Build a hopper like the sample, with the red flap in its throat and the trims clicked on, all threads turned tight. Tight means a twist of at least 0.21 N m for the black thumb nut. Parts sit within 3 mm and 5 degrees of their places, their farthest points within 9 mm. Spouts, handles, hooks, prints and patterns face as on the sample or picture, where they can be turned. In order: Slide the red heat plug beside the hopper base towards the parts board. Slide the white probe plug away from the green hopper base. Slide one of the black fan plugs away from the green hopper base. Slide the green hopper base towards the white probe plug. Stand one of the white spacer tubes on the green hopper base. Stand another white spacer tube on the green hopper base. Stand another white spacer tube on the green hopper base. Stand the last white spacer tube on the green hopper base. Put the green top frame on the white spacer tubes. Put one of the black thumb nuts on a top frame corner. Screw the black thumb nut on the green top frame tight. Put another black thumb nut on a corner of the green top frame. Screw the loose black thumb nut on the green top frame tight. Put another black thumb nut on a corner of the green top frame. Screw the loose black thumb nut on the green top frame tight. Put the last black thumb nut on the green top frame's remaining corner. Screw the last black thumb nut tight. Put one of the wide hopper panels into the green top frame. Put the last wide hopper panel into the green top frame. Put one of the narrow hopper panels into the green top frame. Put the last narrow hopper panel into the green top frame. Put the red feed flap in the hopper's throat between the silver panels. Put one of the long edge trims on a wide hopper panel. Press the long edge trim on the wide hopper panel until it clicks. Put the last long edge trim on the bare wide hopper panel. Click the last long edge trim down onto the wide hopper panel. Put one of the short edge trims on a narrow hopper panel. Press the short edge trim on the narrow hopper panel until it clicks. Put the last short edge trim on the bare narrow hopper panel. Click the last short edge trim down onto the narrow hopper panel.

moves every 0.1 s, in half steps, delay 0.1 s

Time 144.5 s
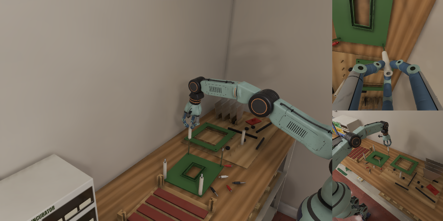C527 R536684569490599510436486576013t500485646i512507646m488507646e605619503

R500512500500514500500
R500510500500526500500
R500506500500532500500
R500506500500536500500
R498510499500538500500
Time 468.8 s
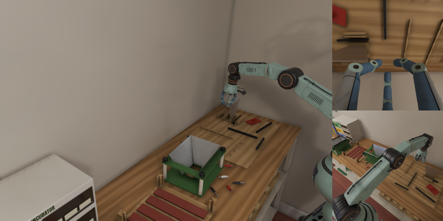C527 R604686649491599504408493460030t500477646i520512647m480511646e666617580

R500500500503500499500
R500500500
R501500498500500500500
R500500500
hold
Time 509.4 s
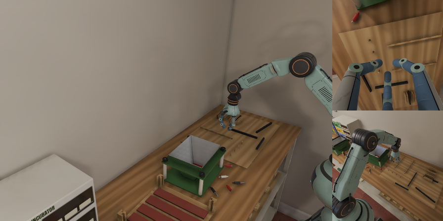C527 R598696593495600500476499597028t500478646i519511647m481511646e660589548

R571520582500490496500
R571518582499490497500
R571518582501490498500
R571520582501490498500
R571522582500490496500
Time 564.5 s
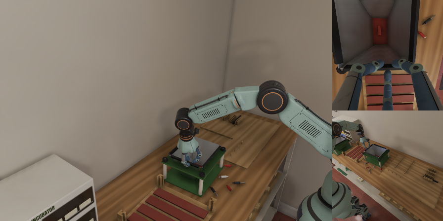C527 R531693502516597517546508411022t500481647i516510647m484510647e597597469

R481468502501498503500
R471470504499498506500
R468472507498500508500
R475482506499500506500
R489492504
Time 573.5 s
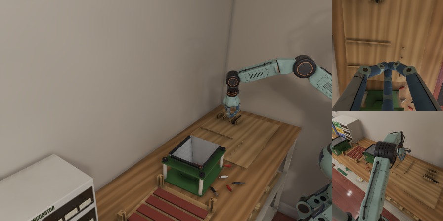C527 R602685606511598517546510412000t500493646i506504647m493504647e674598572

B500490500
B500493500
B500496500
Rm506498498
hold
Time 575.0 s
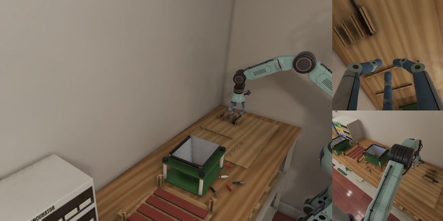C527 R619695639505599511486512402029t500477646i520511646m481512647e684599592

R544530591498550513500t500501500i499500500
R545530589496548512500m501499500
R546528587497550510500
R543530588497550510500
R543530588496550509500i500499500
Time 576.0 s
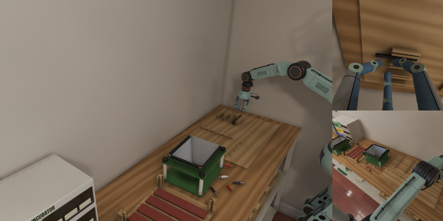C527 R642713687494600504411497454027t500478646i519510646m482511647e695621621

R509540518499510502500
R500524504
hold
hold
hold
hold
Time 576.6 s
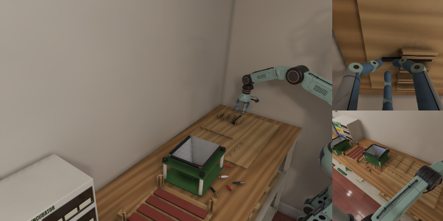C527 R643718690494600503409496458027t500478646i519510646m482511647e696626623

R500508500496498500500
R500518500492498503500
R501524503491500505500
R501524503491500505500
R499524502494500504500
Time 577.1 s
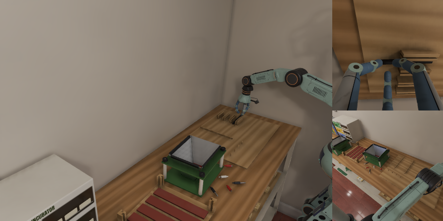C527 R643723690491600497410491458027t500478646i519510646m482511647e696632625

R500524500
R500522500
R500522500
R500514500
Ri501502501
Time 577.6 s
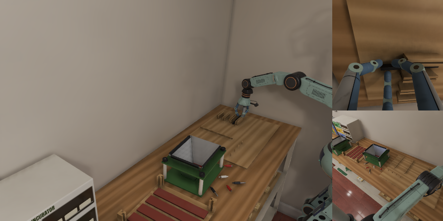C527 R643728690491599496410490458026t500478646i517509646m482511647e696637626

R499502497500500500500i502503501
hold
R498502499t500504500i497500501m504497500
hold
R498500499500500500500t500504501i497499501m505497500
Rt500504501i496498500m505497500
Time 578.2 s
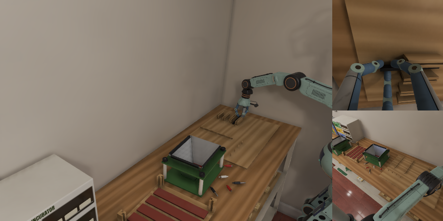C527 R643728690490599495410489458018t500482646i514508647m485508647e696637626

Rt500505500i495498500m505497500
Rt500506500i495497500m501500500
Rt500506499i500500499
Rt500507499
Rt500507499
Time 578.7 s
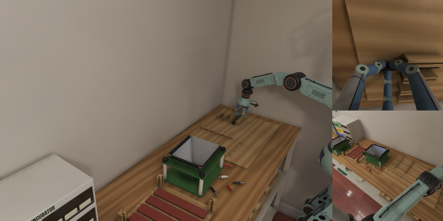C527 R643728690490599495410489458012t500488647i512506646m486509648e696637626

Rt500502499i498499500m504496498
Rt500503498i494497498m508493496
Rt500506496i490495495m513491493
Rt500509495i489495494m514491492
Ri491497495
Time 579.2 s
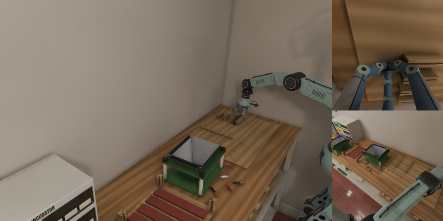C527 R643728690490599495410489458007t500491646i508503645m487509647e696637626

R502500501i493499497m513491493
R507500508501500498500
R512500517504500497500
R514502520504500497500
R514500522504500497500i494500497m512490492
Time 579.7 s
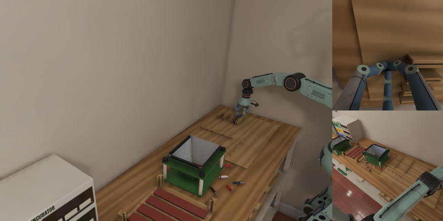C527 R645729693492600497410491458006t500491646i508503644m487509648e697639627

R514500520504500497500
R514500520504500497500
R514500520504500497500
R513500520505500498500i493501498m512489492
R508500511
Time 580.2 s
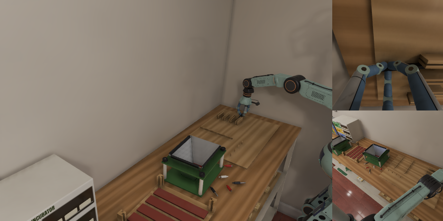C527 R649729699494600500410495457006t500491646i508503644m487509647e699642629

R503500504
hold
hold
Rt499505497i496501498m509492494
Rt500502499i498500499m503497498
Rt500499500i501501500m499500500
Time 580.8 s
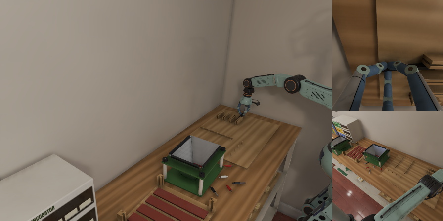C527 R649729699494600501410495457007t500491646i508503644m486509647e699642629

Rt500497500i503502500m498501500
Rt500495500i505503500m496502500
Rt500487500i511507501m492504499
Rt500489500i509506502m494503499
Ri506505502m498501500
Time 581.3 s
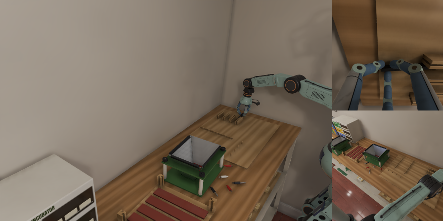C527 R649729699494600501410495457027t500479646i517509645m479512647e699642629

Rm501499500
Rt500500501
R500498500
R500484500
R497472496
R489470486499500497500
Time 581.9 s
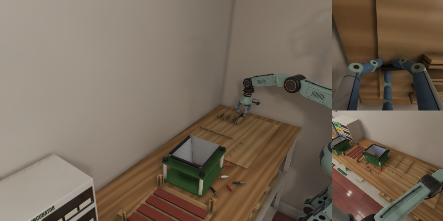C527 R649726699494600501410495457030t500477647i519511646m480512647e699639628

R480478472497500492500
R476482468497500492500
R478488471498500495500
R486492482499500497500
R496498494
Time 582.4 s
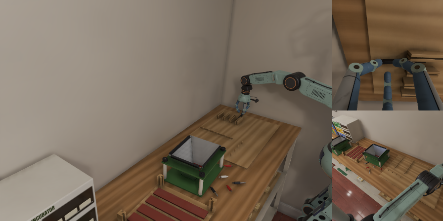C527 R644721692499600500410499457030t500477647i519511646m480512647e695636625

hold
hold
hold
R501516498498500499500
R502530496
R502536496
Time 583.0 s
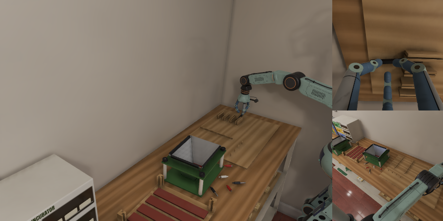C527 R644723692500600499410499457030t500477647i519511646m480512647e694639625

R501530498
R500518500
R499506502
hold
hold
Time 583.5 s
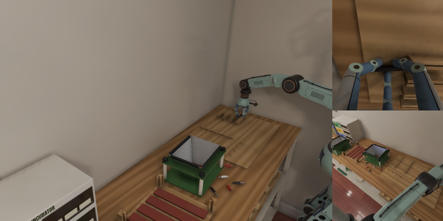C527 R645729691500600499410499457030t500477647i519511646m480512647e694641625

Rt500506500i496498500m504497500
hold
Rt500506500i496498500m504497500
Rt500506500i496497500m505498500
Rt500506500i496497500m505498500
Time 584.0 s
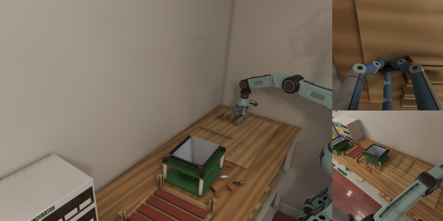C527 R645728691500600499410499457017t500485647i515509647m485509647e694641625

Rt500506500i496497500m505498500
Rt500501500i495498500m500500499
Rt500500499i495498500
Ri494497499m500499499
Ri494497499
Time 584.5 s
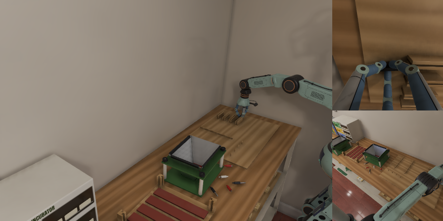C527 R645728691500600499410499457012t500487647i510505647m485509647e694641625

Ri494497499m501500500
Rt500503499i495498498m505498498
Rt500508496i490495493m511495494
Rt500512494i485492489m517491491
R500498500t500511494i485493489m518491490
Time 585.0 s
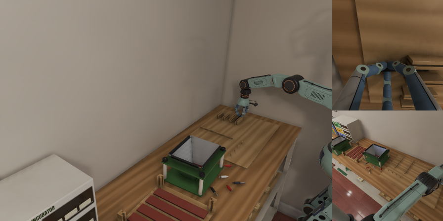C527 R645728691500600499410499457005t500491645i506502646m485507646e694641625

R500484500
R500468500
R500460500i486494491
R499458497
R495462484498504499500
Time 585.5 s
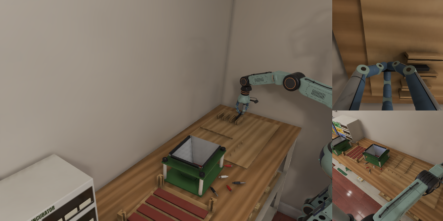C527 R644720691500600499409499457005t500492645i506502645m485507646e695635625

R484466470498512499500
R471470446499524497500
R459472424499532497500
R453472414499536497500
R454472413499538497500
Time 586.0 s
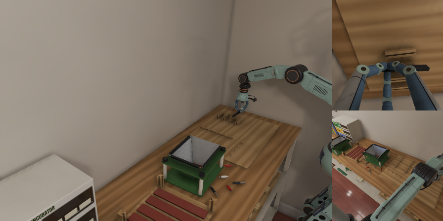C527 R636712675501600498402501480005t500492645i506502645m485507646e690620616

R452472412499538497500i485495491m518491490
R452472412498538499500
R452472412498538499500
R453470410499538497500
R451472409499540497500
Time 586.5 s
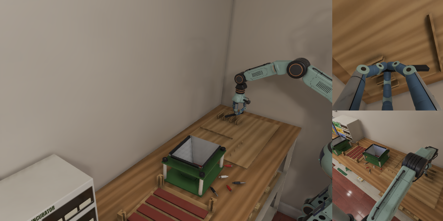C527 R623704650503600497401503516005t500492645i506502645m485507646e684609603

R452472412499540497500
R452472412499538497500
R451472409499538497500i485496492
R453472410499538497500
R452472412499538497500
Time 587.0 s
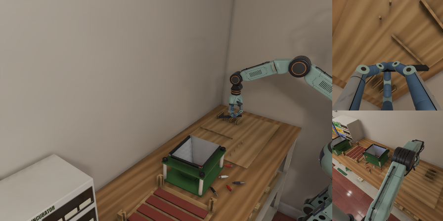C527 R610697625504600496414506551005t500492645i506502646m485507646e679604590

R452472412499538497500
R452472412501538498500
R450472411501540498500i485493490m517491491
R452472412501538498500
R453472414499538497500
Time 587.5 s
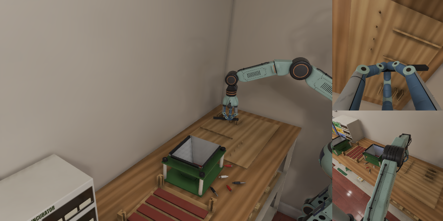C527 R597689601506600495438507578005t500492645i506502646m485507646e673604578

R458474422499534497500
R467480437501528498500
R477488457501520498500
R488494479
R496498494
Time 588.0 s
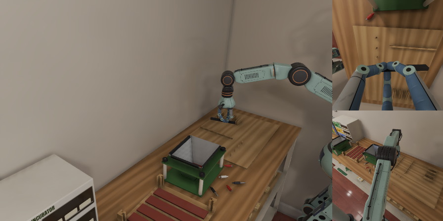C527 R589684586507600494457508590005t500492645i506502646m485507646e669609571

hold
R500500500
hold
B500503500
B500508500
B500513500
